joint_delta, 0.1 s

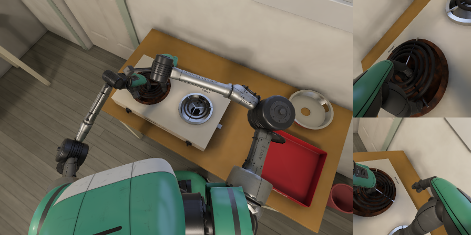R joints 104 32 -79 104 -116 90 -111, 534 -40 270, 0 0 -100, 100 0 0, 96, tips 15 -12 123, 23 106 124, 6 106 125, -10 40 66, -21 39 60. L joints 54 26 -40 91 51 -82 -4, 566 92 87, -9 9 -99, -73 67 13, 40, tips 14 -18 124, 23 -77 125, 6 -71 124, -10 -42 57, -21 -41 51. Torso joints 242. Base. Camera 129 -112 888, 35 4 -94, -3 -100 -6

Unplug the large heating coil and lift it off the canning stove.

R501500500502500501502500t500500500i499500500m500500500r500500500l500500500 L496511505522504489507476t503465489i499522496m499514496r500499499l501500500 B500500500
